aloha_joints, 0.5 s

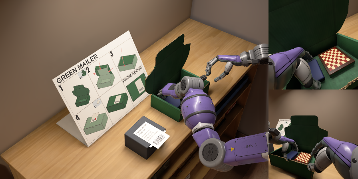R joints 36 58 -25 125 33 -37 64, 505 -164 107, 28 55 -78, 95 -7 30, 26, tips 15 26 125, 21 67 125, 4 67 125, -13 68 122. L joints 73 16 -52 85 27 -69 48, 600 -7 25, -3 -21 -98, -99 10 0, 70, tips 15 -5 124, 21 -90 125, 4 -90 125, -12 -90 122. Torso joints 410. Base. Camera 150 934 1035, 42 -60 -68, -82 -58 0
[1.267, 0.285, -0.899, 1.492, 0.464, -1.198, 0.832, 0.73, 0.015, -0.005, 0.124, 0.021, -0.090, 0.125, 0.004, -0.090, 0.125, -0.012, -0.090, 0.122, 0.631, 1.011, -0.428, 2.175, 0.569, -0.640, 1.115, 0.27, 0.015, 0.026, 0.125, 0.021, 0.067, 0.125, 0.004, 0.067, 0.125, -0.013, 0.068, 0.122, 0.410, 0.000, 0.000, 0.000]

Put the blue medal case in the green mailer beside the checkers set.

[1.261, 0.285, -0.899, 1.487, 0.459, -1.190, 0.831, 0.83, 0.015, 0.001, 0.124, 0.021, -0.095, 0.125, 0.004, -0.096, 0.125, -0.012, -0.096, 0.122, 0.636, 1.010, -0.431, 2.171, 0.573, -0.643, 1.111, 0.27, 0.015, 0.026, 0.125, 0.021, 0.067, 0.125, 0.004, 0.068, 0.125, -0.013, 0.067, 0.122, 0.410, 0.000, 0.000, 0.000]
